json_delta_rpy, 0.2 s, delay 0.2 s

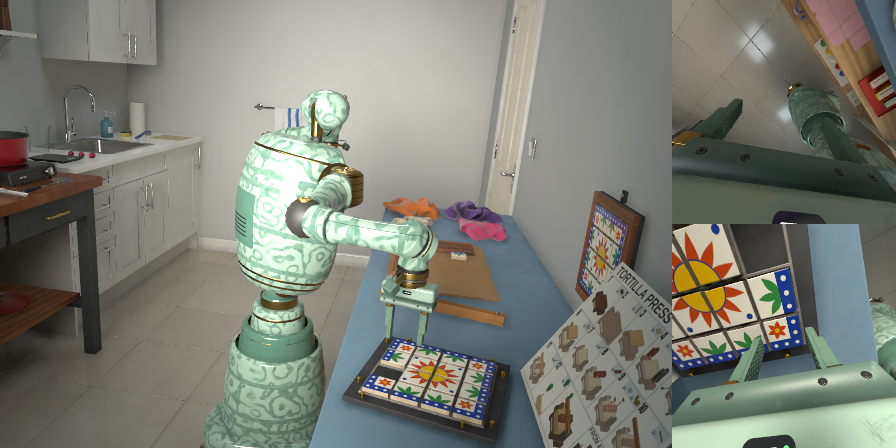R 8 -721 50, 0 1 -100, -66 76 0, 58. L 320 339 166, 0 0 -100, 0 -100 0, 110. Base. Camera -612 -1573 569, 44 86 -26, 90 -44 7

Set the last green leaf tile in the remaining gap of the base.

{"right": {"position": {"x": 26.4, "y": 21.6, "z": 6.7}, "rotation": {"roll": -0.1, "pitch": 0.0, "yaw": 0.9}, "grip": 0.60}}
